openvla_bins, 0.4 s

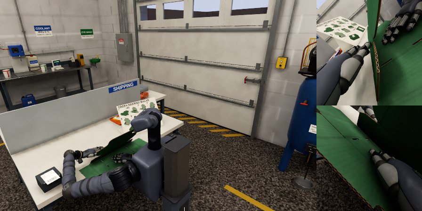R -273 468 1468, -32 80 50, -86 -47 21, 31, tips 55 104 75, 27 144 96, 4 155 100, -18 145 97, -39 121 86. L -481 422 1478, 31 73 61, -62 64 -45, 31, tips 61 -102 74, 26 -144 97, 5 -153 102, -17 -145 97, -40 -122 87. Base. Camera 1739, -2 -92 -38

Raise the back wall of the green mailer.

128 128 128 128 128 128 41 128 128 128 128 128 128 128 127 128 128 128 128 128 128 128 96 118 156 129 126 128 86 126 128 129 128 128 128 128 128 128 128 128 128 128 128 128 128 128 128
